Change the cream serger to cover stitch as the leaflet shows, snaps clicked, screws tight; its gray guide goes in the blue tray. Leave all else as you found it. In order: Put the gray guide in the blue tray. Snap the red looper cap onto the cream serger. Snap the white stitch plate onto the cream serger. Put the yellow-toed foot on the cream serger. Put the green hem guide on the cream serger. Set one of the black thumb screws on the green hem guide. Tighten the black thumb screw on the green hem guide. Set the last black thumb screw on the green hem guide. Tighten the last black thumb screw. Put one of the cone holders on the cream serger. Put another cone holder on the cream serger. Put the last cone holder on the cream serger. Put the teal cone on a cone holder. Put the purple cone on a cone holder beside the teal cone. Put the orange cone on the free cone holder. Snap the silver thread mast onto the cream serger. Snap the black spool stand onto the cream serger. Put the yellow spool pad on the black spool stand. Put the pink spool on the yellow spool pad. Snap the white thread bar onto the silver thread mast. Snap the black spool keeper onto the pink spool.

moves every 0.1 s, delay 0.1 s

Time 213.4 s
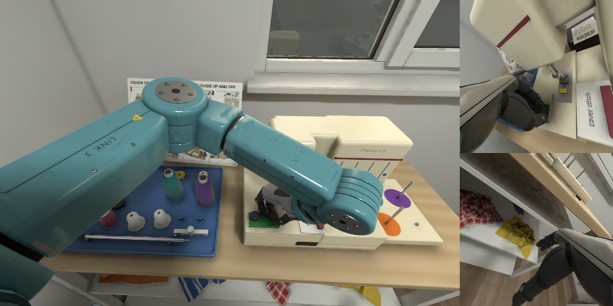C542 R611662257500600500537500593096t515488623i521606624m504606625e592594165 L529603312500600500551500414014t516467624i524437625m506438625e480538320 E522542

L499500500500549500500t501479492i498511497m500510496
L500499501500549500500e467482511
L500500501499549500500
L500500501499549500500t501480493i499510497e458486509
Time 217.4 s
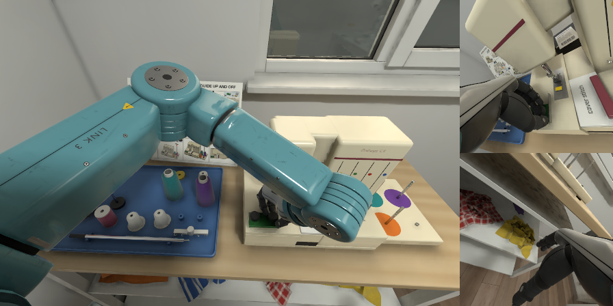C542 R611662257500600500537500593096t515488623i521606624m504606625e592593165 L529603313500600500562500421018t515470625i524437625m506436625e482534319 E522542

L500500499500477501500t501492498i499502499m500503499
L499501499499501501500t502483494i499507497m500508496e499510501
L499501499500526500500t503479492i498509497m500510495e489500506
L499500500500542500500t502483493i499508497m499508496
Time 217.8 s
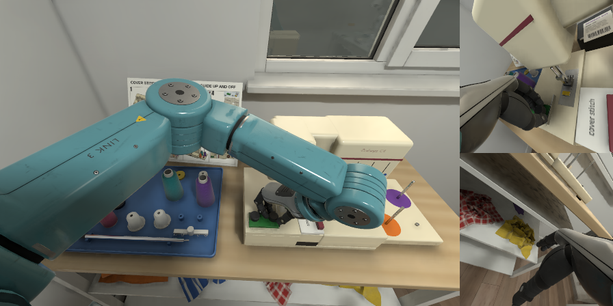C542 R611662257500600500537500593096t515488623i521606624m504606625e591593165 L529603312499600500565500424015t516467624i524437625m506437625e482539319 E522542

L499500501500549500500t501481493i498510497m499510496
L500500501500550500500t500480493i499511497e470482512
L500499500500549500500t500478492i498511497m500510496
L500500500499549500500e463484510
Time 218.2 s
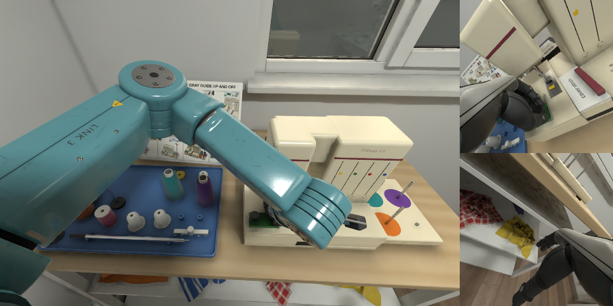C542 R611662257500600500537500593096t515488623i521606624m504606625e592593165 L529603312499600501508501400014t516467624i524438625m506438624e474534322 E522542

L500500501499550500500t500479493i498510497
L500500501499550500500t500480493i499509497m500509497e454489507
L500500501499549500500t500481493m500508497
L500500500499549500500t500482494i499508498e457490502
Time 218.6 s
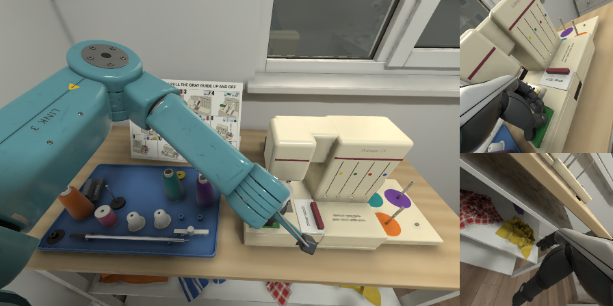C542 R611662257500600500537500593096t515488623i521606624m504606625e592593165 L529603312499600500433499426014t516467624i524438625m506438625e452528327 E522542

L500500500499549499500t500483494i499507498m500507497
L500500500499545499500t500484495e479482496
L500500500500534499500t500485495m500506497
L500500500500524500500i499506498
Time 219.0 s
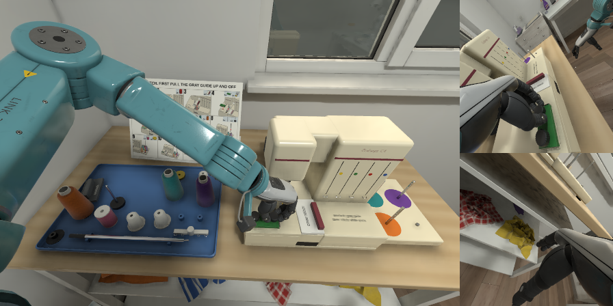C542 R611662257500600500537500593096t515488623i521606624m504606625e592594165 L529603313500600500402500480015t515467624i524438625m506438625e443521325 E522542

L500500500499521500500t500486496m500506498
L500500500500520500500
L501500500501520500500t500485495e507490497
L501500501500520500500e493517505
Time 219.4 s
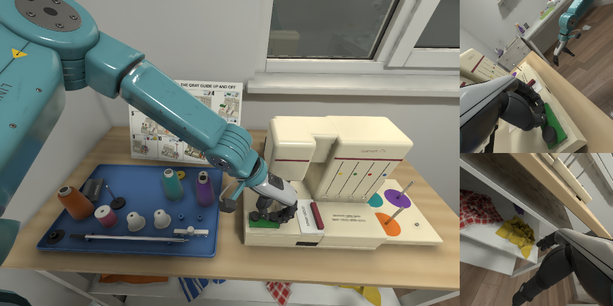C542 R611662257500600500537500593096t515488623i521606624m504606625e592593165 L529603313499600501400499510015t515468624i524438625m506438625e446514323 E522542

L501500500500520500500e485537510
L501500500500521500500e484544510
L501500500500521500500e491542507
L501500500499516500500
